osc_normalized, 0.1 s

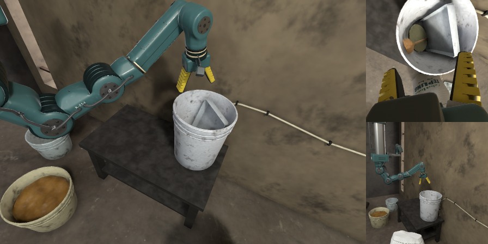R 453 -300 471, 24 -5 -97, 71 -67 21, 92. Base. Camera -103 -479 829, 68 26 -69, 44 -89 10

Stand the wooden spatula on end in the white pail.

done
